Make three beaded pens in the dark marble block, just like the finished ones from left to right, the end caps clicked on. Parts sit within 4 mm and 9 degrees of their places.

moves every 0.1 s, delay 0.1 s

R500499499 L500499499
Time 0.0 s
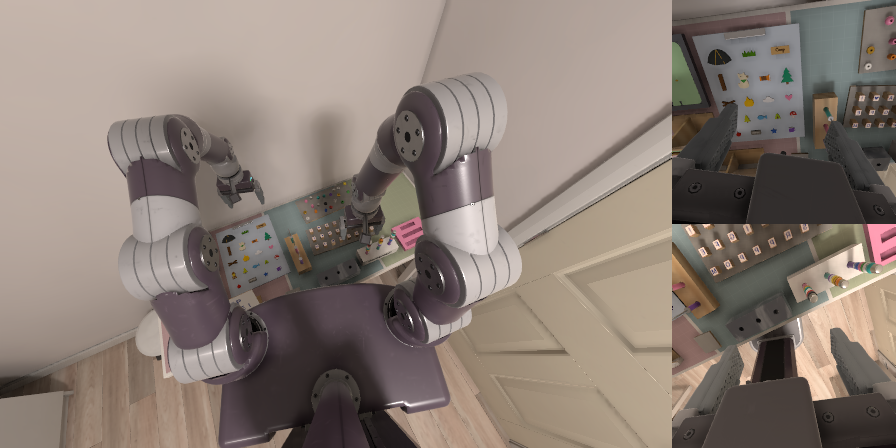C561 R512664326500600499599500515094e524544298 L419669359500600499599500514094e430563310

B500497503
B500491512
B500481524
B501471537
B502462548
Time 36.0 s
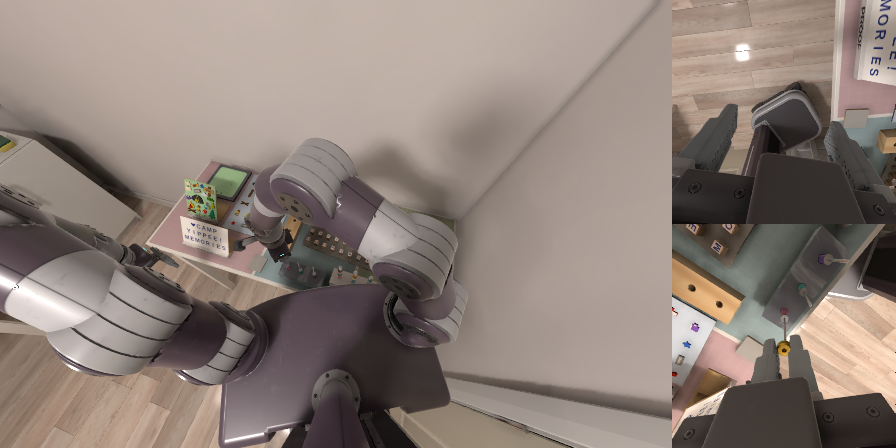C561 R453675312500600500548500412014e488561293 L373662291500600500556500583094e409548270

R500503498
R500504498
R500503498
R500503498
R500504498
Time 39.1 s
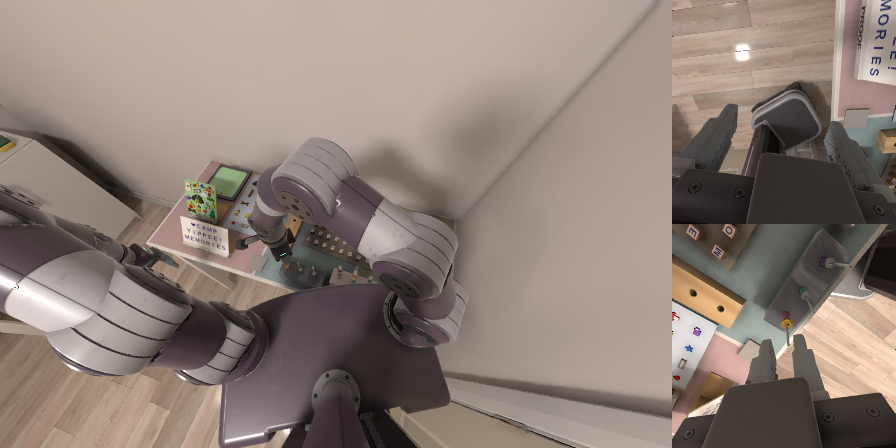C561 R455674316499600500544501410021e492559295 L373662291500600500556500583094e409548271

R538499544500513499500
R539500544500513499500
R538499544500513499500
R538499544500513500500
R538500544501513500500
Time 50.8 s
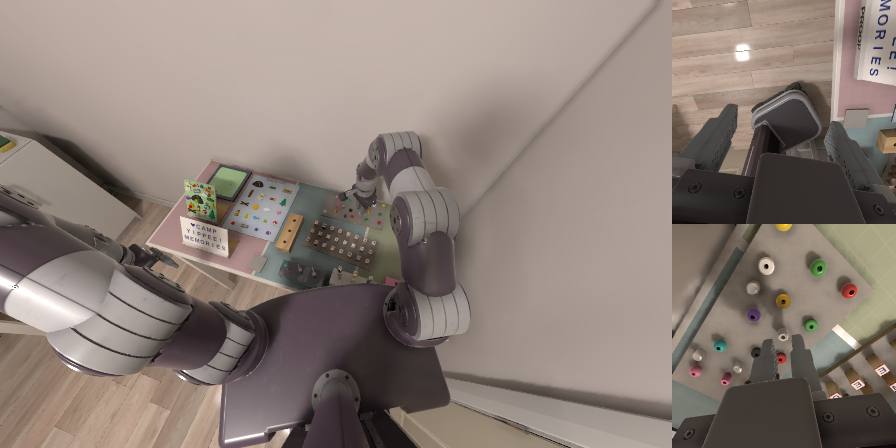C561 R520707375500600500555500417018e526592336 L373662290500600500556500583094e408548270

hold
R501507500
R501514500
R501517500
R501514500
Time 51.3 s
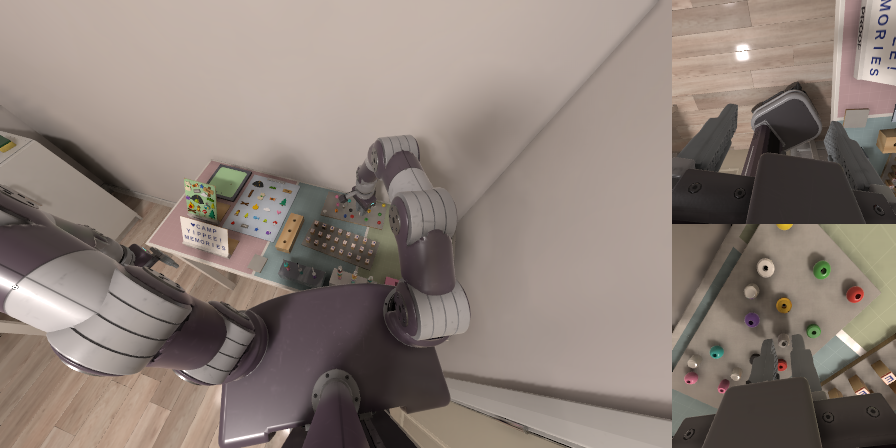C561 R520711375500600500555500417018e526594337 L373662291500600500556500583094e408548270

R501509500
R501505499
hold
hold
R500499500500500500482
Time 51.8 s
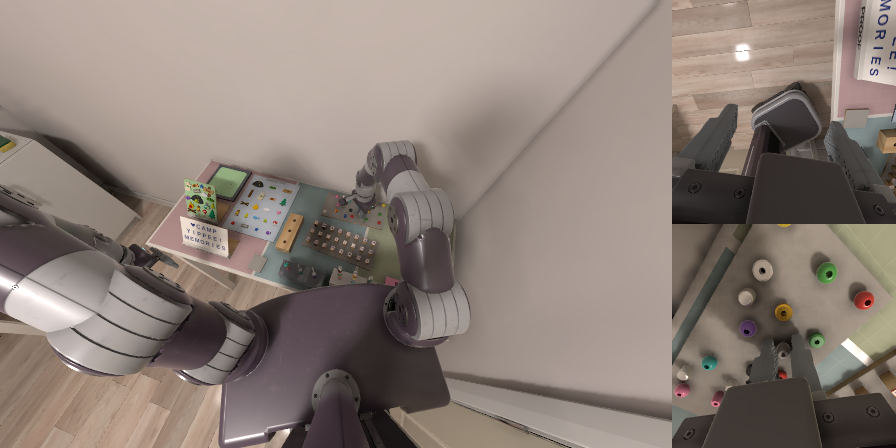C561 R520715375500600500555500417018e526599338 L373662291500600500556500583094e408548270

hold
hold
hold
R501497499
R501490499
R500480499
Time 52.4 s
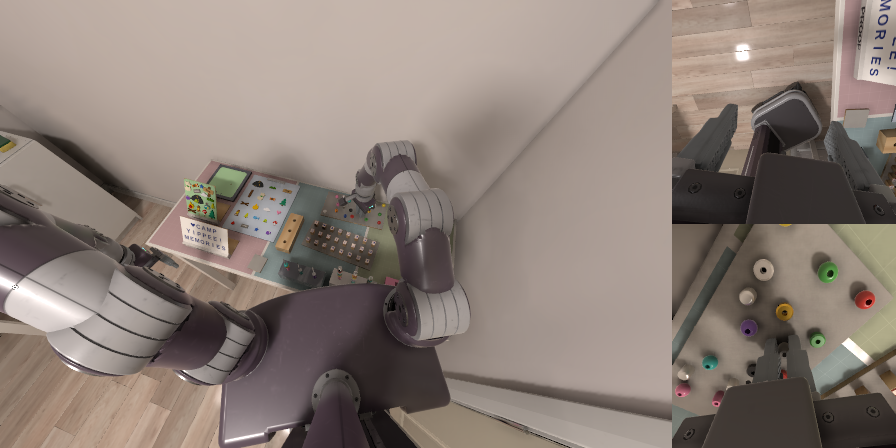C561 R520714376500600500555500417011e526598338 L373662291500600500556500583094e408548270

R499464497
R497452495
R492446491
R487447486
R480451479
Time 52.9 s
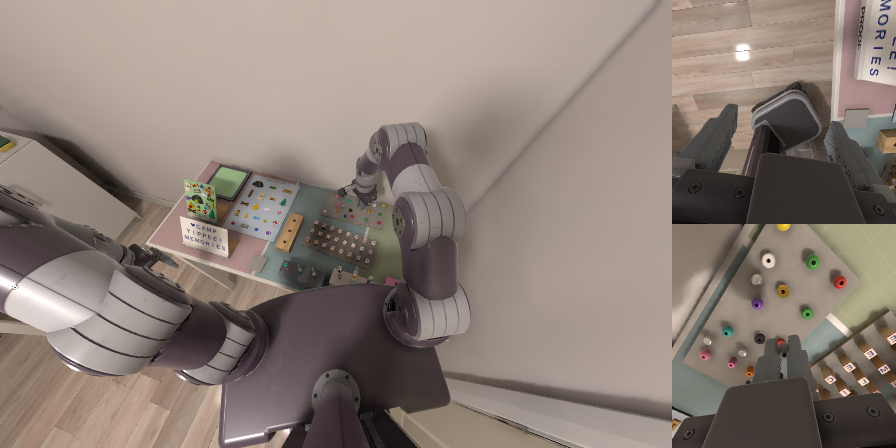C561 R517693373500600501555501417011e525577331 L373662290500600500556500583094e408548270

R474456474
R468465469
R464473465
R461482462
R459489460
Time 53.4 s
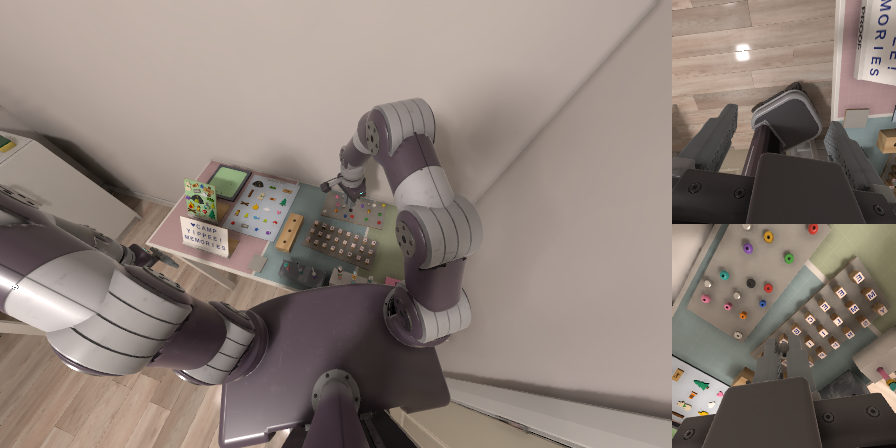C561 R504675361501600501555500417011e518563320 L373662291500600500556500583094e408548270

R458495459
R458498459
R459499459
R459500459
R458500459
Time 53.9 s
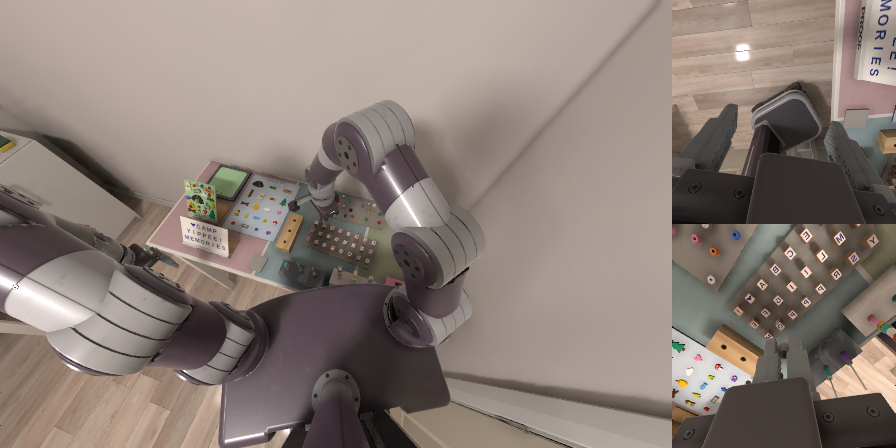C561 R481672339501600501555500417011e504558305 L373662291500600500556500583094e408548270

R458500458499500502500
R459500458
R460500460
R463500464
R469501469
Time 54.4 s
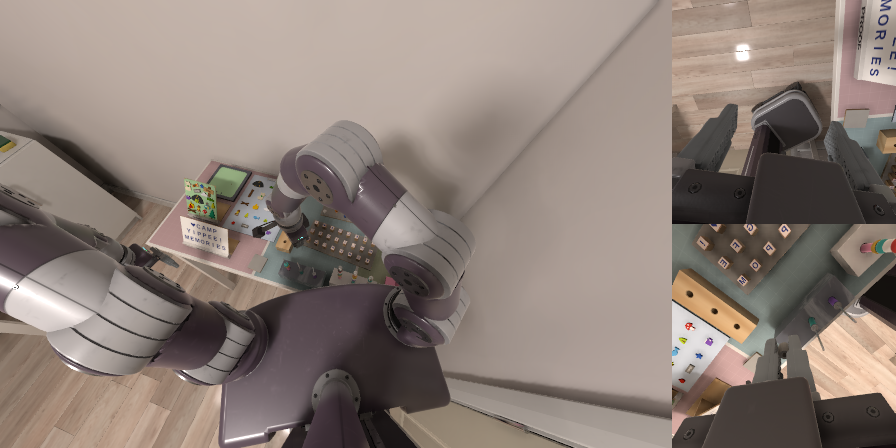C561 R462672321501600501556500417011e495559296 L373662291500600500556500583094e409548270

R481505480
R491508490
R498506496
hold
hold
